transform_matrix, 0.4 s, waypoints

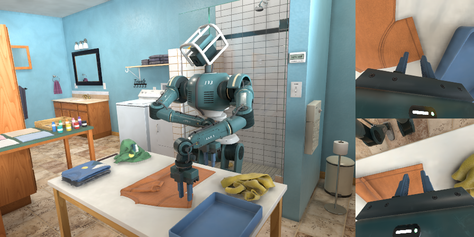R 265 143 889, 0 1 -100, 3 100 1, 30. L 581 221 879, 0 1 -100, 3 100 1, 32. Base. Camera 1278 776 1382, -76 -62 -20, -63 78 -5
right matrix: -1.000 0.026 0.004 0.265 0.026 1.000 0.008 0.143 -0.004 0.008 -1.000 0.889; gripper: 0.030
left matrix: -0.999 0.033 0.005 0.581 0.033 0.999 0.005 0.221 -0.005 0.005 -1.000 0.879; gripper: 0.032
base: 0.000 0.000 0.000

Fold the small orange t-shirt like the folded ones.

right matrix: -0.999 0.034 -0.004 0.262 0.034 0.999 0.006 0.148 0.004 0.006 -1.000 0.857
left matrix: -0.999 0.034 0.006 0.583 0.034 0.999 0.005 0.222 -0.006 0.005 -1.000 0.854
